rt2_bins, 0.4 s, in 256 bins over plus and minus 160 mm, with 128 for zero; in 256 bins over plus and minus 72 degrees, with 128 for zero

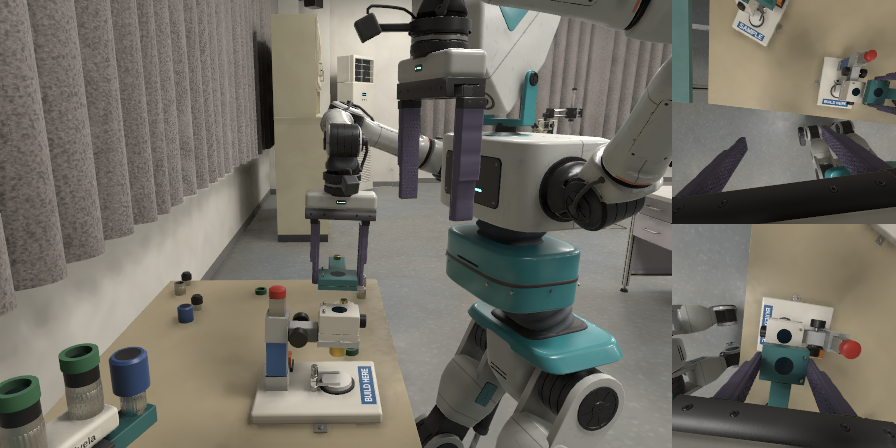R 433 24 973, 4 -2 -100, 97 -26 4, 73. L 400 331 1179, 0 0 -100, 0 -100 0, 128. Base. Camera 666 843 1284, -26 -94 -24, -96 27 0

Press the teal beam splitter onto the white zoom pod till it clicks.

0 130 154 115 128 128 128 129 128 128 128 128 128 128 0 128 128 128
